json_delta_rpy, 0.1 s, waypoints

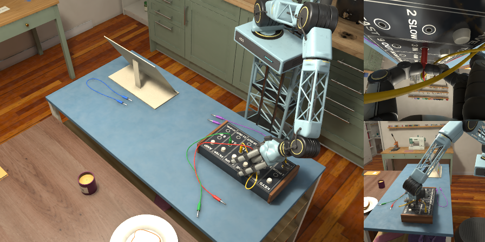R 526 468 100, 19 -71 -68, 96 28 -2, 1, tips 0 -15 158, 30 104 173, 0 10 158, -30 101 173. Base. Camera 1332 1197 1325, -38 -60 -70, -84 54 0

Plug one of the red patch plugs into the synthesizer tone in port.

{"arm": {"position": {"x": 0.0, "y": 0.0, "z": -10.0}, "rotation": {"roll": 0.0, "pitch": 0.1, "yaw": 0.1}, "grip": 0.00, "thumb": {"thumb_x": 0.0, "thumb_y": 16.3, "thumb_z": -10.8}, "index": {"index_x": 0.0, "index_y": -1.0, "index_z": 0.0}, "middle": {"middle_x": 0.0, "middle_y": -23.0, "middle_z": -15.0}, "ring": {"ring_x": 0.0, "ring_y": -6.6, "ring_z": 2.8}}, "base": {"forward": 0.2, "left": 0.0, "turn_left": 0.0}}
